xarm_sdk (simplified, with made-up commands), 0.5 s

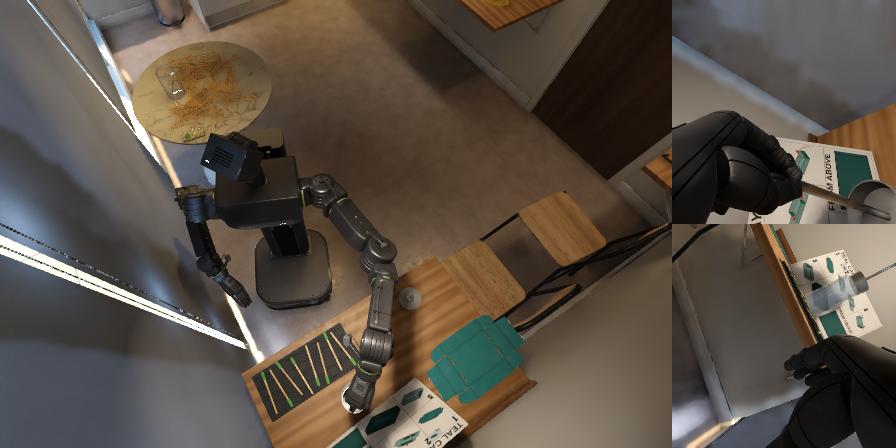R 301 -171 797, 45 4 -89, 56 77 32, 81, tips 13 -10 103, 18 89 104, 3 90 105, -11 90 102, -24 88 86. L 714 227 1183, 22 7 -97, -79 59 -14, 0, tips 13 -36 104, 19 -46 105, 6 -49 106, -8 -34 50, -17 -31 47. Base. Camera 676 181 2205, -42 5 -91, 13 99 0
right.set_servo_cartesian([301.0, -170.8, 797.2, 160.4, 18.6, 137.4])
right.set_gripper_position(850)
right.move_thumb(12.6, -10.4, 103.3)
right.move_index(17.7, 89.0, 104.3)
right.move_middle(3.3, 89.6, 105.3)
right.move_ring(-10.5, 89.9, 102.2)
right.move_little(-23.6, 87.9, 85.7)
left.set_servo_cartesian([713.8, 227.3, 1182.8, -171.9, 10.9, -125.2])
left.set_gripper_position(0)
left.move_thumb(13.1, -35.8, 104.0)
left.move_index(19.3, -45.5, 105.1)
left.move_middle(6.0, -48.6, 105.7)
left.move_ring(-8.2, -34.4, 49.7)
left.move_little(-17.4, -30.9, 46.6)
base.move(0.0, 0.0, 0.0)

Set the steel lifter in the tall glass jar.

right.set_servo_cartesian([301.1, -170.9, 797.2, 160.4, 18.6, 137.4])
left.set_servo_cartesian([713.9, 228.9, 1178.2, -171.9, 10.9, -125.2])
left.move_thumb(12.8, -38.6, 103.1)
left.move_index(19.2, -45.1, 105.0)
left.move_middle(5.8, -46.2, 104.7)
left.move_ring(-8.3, -34.1, 49.9)
left.move_little(-16.9, -30.9, 46.8)
base.move(-0.1, 0.2, 0.0)
